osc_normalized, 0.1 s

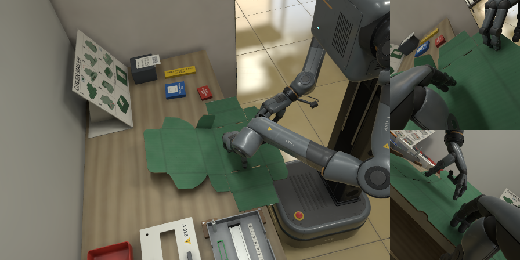R 288 -52 805, 44 11 -89, 86 23 46, 48, tips 17 15 124, 26 79 125, 6 79 124, -13 41 67. L 440 70 835, -1 -2 -100, -18 98 -1, 96, tips 17 13 122, 29 -106 123, 6 -107 124, -13 -40 67. Base. Camera 607 726 1776, -3 -65 -76, -98 19 -12

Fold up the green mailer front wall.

[0.000, 0.000, 0.000, 0.000, 0.000, 0.000, 0.00, 0.000, 0.000, 0.000, 0.000, 0.000, 0.000, 0.000, 0.000, 0.000, 0.000, 0.000, 0.000, 0.003, 0.002, -0.041, 0.002, 0.003, -0.018, -1.00, 0.000, 0.000, 0.000, 0.000, 0.000, 0.000, 0.000, 0.000, 0.000, 0.000, 0.000, 0.000, 0.000, 0.000, 0.000]
